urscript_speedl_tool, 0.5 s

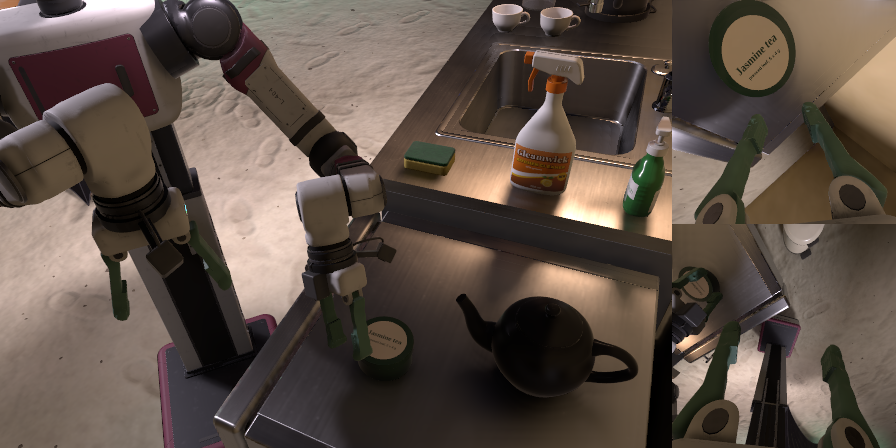R -227 430 400, 0 100 0, -95 0 -31, 100. L -42 630 463, 10 89 -44, 63 -40 -67, 45. Camera 725, -6 66 75, 100 10 0

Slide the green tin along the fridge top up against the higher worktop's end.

speedl(in_tool([0.000, 0.000, 0.000, 0.00, 0.00, 0.00]), a=5) # right
rq_move(0) # right
speedl(in_tool([-0.015, 0.006, 0.024, -0.01, 0.00, -0.19]), a=5) # left
rq_move(139) # left
